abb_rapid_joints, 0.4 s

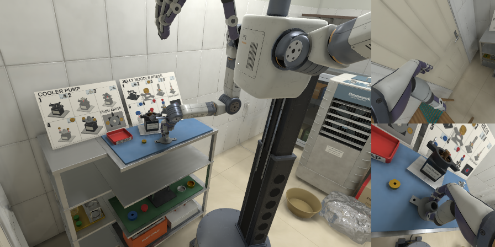R joints -5 3 -13 98 -36 -97 95, 394 -264 40, 0 0 -100, 10 -100 0, 29, tips 15 25 124, 24 68 125, 6 69 125, -10 43 56, -22 42 51. L joints 11 115 19 108 109 -75 25, 442 400 646, 0 0 -100, -100 0 0, 96, tips 15 12 123, 21 -106 124, 4 -106 125, -13 -107 122, -28 -104 102. Torso joints 901. Camera 548 763 676, -22 -86 -47, -97 22 6
T_ROB_R: MoveAbsJ [-5.2,2.5,-13.3,98.0,-35.8,-97.0,94.7], vmax, fine, tool0;
T_ROB_R: g_MoveTo 28.8;
T_ROB_R: Set_thumb [15.1,25.0,124.1];
T_ROB_R: Set_index [24.3,68.4,125.1];
T_ROB_R: Set_middle [5.9,69.3,125.2];
T_ROB_R: Set_ring [-10.2,42.8,56.1];
T_ROB_R: Set_little [-21.9,42.2,50.8];
T_ROB_L: MoveAbsJ [11.1,114.7,18.6,108.4,108.7,-74.7,25.4], vmax, fine, tool0;
T_ROB_L: g_MoveTo 96.0;
T_ROB_L: Set_thumb [15.0,12.0,123.1];
T_ROB_L: Set_index [21.1,-105.7,124.2];
T_ROB_L: Set_middle [4.0,-106.2,125.3];
T_ROB_L: Set_ring [-12.5,-106.9,121.5];
T_ROB_L: Set_little [-28.1,-104.4,102.2];
Set_torso [900.9];

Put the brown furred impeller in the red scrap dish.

T_ROB_R: MoveAbsJ [-5.2,2.5,-13.3,99.0,-35.9,-97.7,94.2], vmax, fine, tool0;
T_ROB_R: g_MoveTo 36.5;
T_ROB_R: Set_thumb [15.2,21.2,124.2];
T_ROB_R: Set_index [24.0,72.4,125.2];
T_ROB_R: Set_middle [5.9,72.9,125.5];
T_ROB_R: Set_ring [-10.1,40.2,64.1];
T_ROB_R: Set_little [-20.8,39.3,58.2];
